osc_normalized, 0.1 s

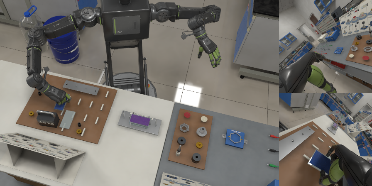R 452 -416 78, 0 0 -100, 33 94 0, 33, tips 16 14 112, 16 79 111, 6 45 63, -10 43 56, -22 41 51. L 400 420 270, 22 13 -97, -83 -49 -26, 96, tips 15 12 123, 21 -106 124, 4 -106 125, -13 -107 122, -28 -104 102. Base. Camera 1397 -104 1510, -55 8 -83, 12 99 2

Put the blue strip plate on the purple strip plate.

[0.048, 0.135, 0.018, -0.005, -0.011, -0.111, 0.64, 0.000, 0.000, 0.000, 0.000, 0.000, 0.000, 0.000, 0.000, 0.000, 0.000, 0.000, 0.000, 0.000, 0.000, 0.000, 0.000, 0.000, 0.000, 0.000, 0.000, 0.000, -1.00, 0.000, 0.000, 0.000, 0.000, 0.000, 0.000, 0.000, 0.000, 0.000, 0.000, 0.000, 0.000, 0.000, 0.000, 0.000, 0.000, 0.000, 0.000]
